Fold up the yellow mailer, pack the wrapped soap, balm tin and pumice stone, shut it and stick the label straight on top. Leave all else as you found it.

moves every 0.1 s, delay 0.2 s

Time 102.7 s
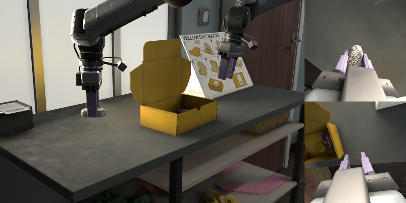C515 R568562574485599504566507575037e650478606 L462575506500600500499500600043e518484452

L547492493500514499500
L547494505500514499500
L544497517500514500500
L539500527500514500500e495498497
L534502534500513500500e489504507
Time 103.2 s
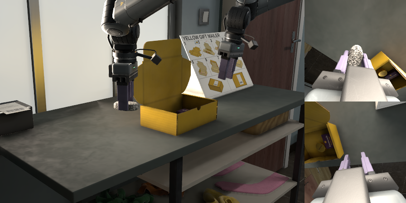C515 R568562574485599504566507575037e650478606 L490570506500600500529500596043e527476439

L531504538500513500500e487509514
L530505539500514499500e486512519
L529504539501514499500
L525503535501514500500
L519503526500514500500
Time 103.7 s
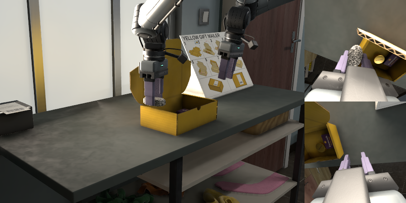C515 R568562574485599504566507575037e650478606 L506572524500600500551500586043e520481447

L511501515500511500500
hold
hold
hold
L500500501
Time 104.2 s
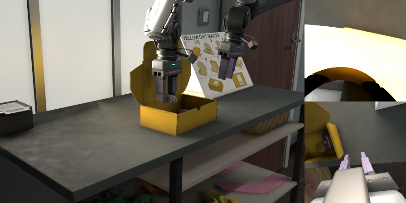C515 R568562574485599504566507575037e650478606 L513573534500600500565500576043e516484453

L500510501
L500527501
L499538500
L499541500
L500534500
